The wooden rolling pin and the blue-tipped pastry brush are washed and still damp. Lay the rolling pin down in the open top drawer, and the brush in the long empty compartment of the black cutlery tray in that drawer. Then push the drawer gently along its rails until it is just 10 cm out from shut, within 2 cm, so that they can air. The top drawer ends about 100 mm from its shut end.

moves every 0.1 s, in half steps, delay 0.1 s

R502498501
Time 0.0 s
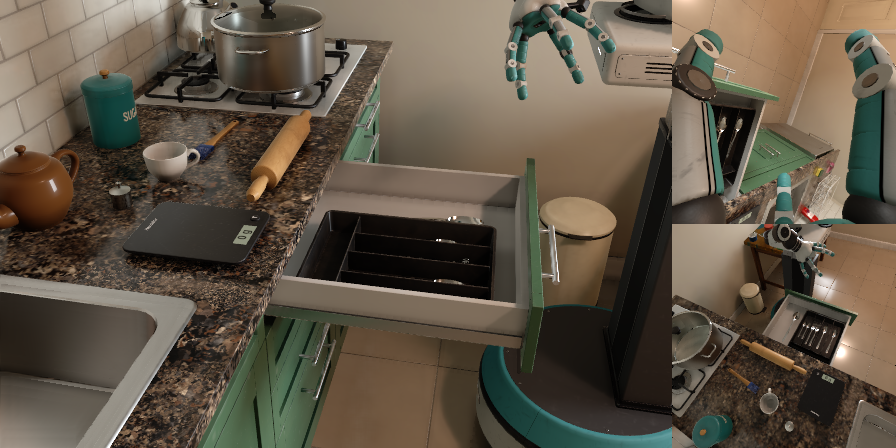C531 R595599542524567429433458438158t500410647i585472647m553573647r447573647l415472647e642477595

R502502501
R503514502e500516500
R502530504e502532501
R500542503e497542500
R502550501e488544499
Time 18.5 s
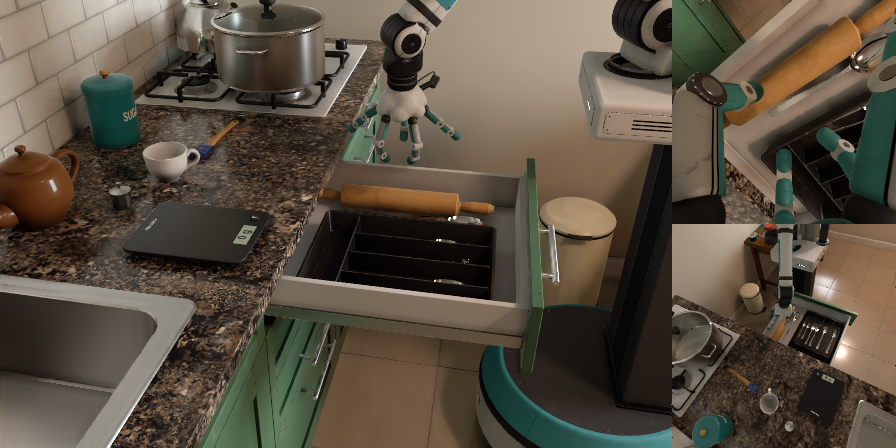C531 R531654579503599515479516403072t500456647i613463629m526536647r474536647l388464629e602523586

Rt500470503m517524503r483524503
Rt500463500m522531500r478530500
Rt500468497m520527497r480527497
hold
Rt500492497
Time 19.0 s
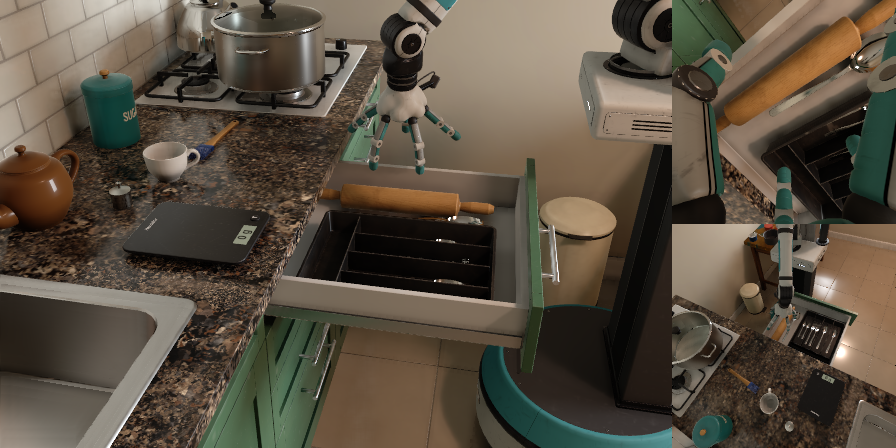C531 R531654579503599515479516403154t500415648i613463629m550569648r450569649l388464629e602523586

Rt500497499
hold
R502496501499502502500
R502492501498504503500
R498488503496508505500
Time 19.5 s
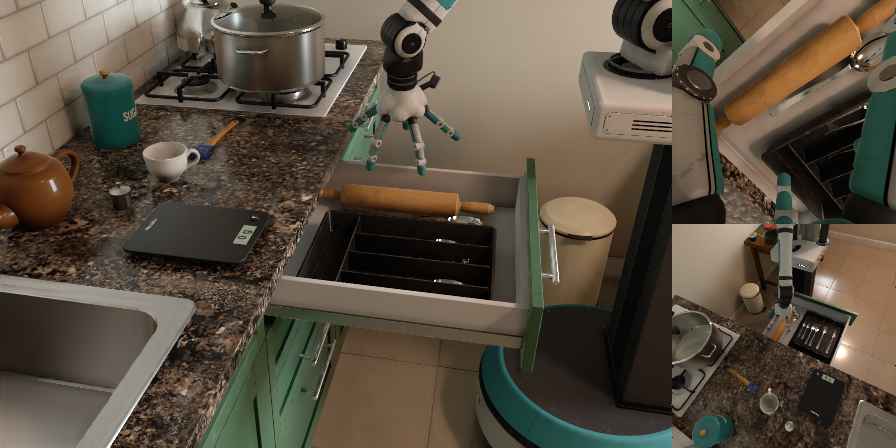C531 R530654579503599515478515404158t500409647i613463629m553573647r447573647l388464629e602523586

R495482504495512509500
R488476503492516514500
R479468504489520517500
R468462506490522520500
R459462504488522521500
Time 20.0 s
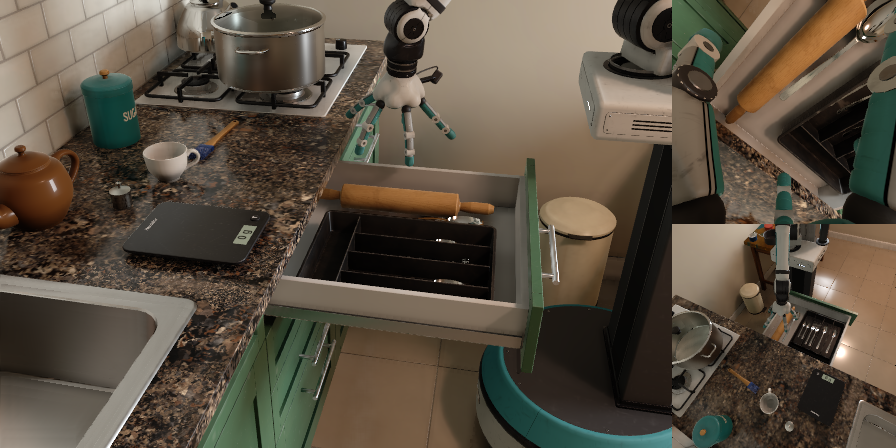C531 R526648580493599508464505407158t500409647i613463629m553573647r447573647l388464629e606520588

R451460505487522523500
R444460507487524523500
R435460508487524523500
R430460509487522523500
R426460511487522523500
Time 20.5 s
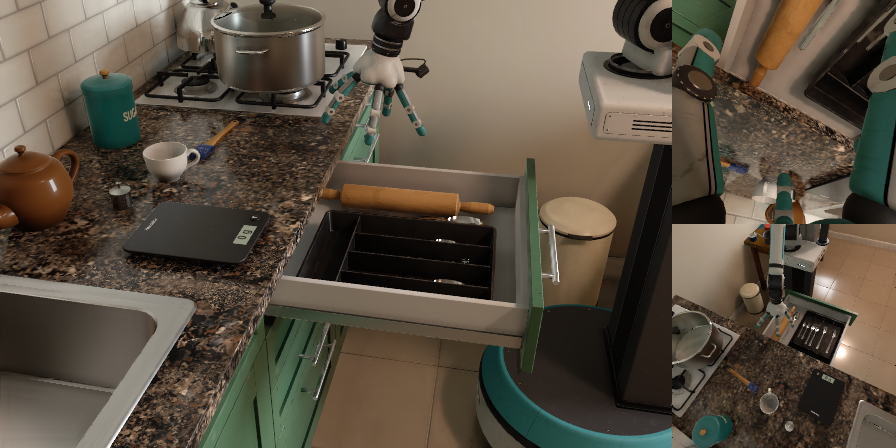C531 R510638581473596501445485418158t500409647i613463629m553573647r447573647l388464629e609518591

R421462510487522523500
R417464512486522525500
R413464514486520525500
R411466514484520523500
R409468516484520523500
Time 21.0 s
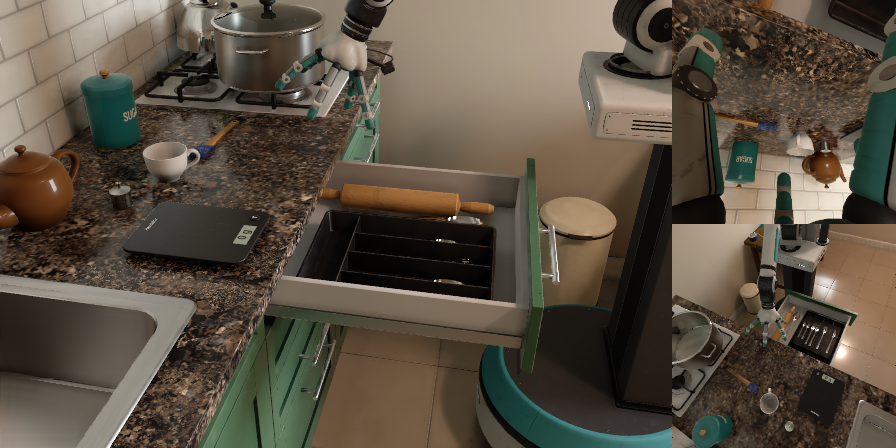C531 R486628583453588496435463433158t500409647i613463629m553573647r447573647l388464629e604521593

R407470519486520525500
R407472519486520525500
R406478521484520523500
R404482522484520523500
R405486525483520525500
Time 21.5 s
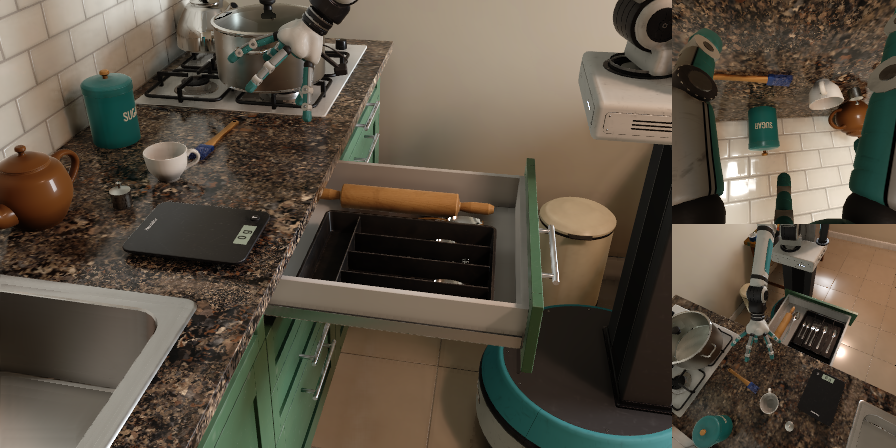C531 R459621588435576495434441453158t500409647i613463629m553573647r447573647l388464629e594529595

R406488526483518525500
R410494529483518525500
R413500531483518525500
R416508534482518524500
R421514537480518525500
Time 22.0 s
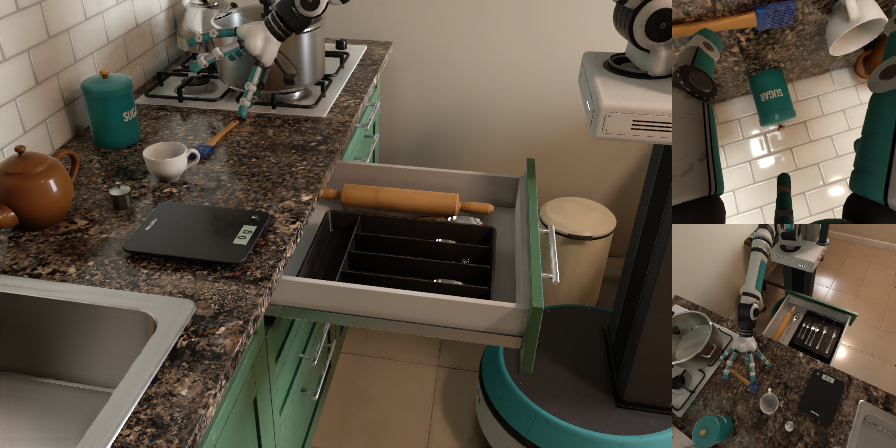C531 R433619596420560497443422475158t500409647i613463629m553573647r447573647l388464629e581545597

R428522538480518525500
R437528540482518524500
R451530538486514522500
R464528533488512519500
R478522526489508514500
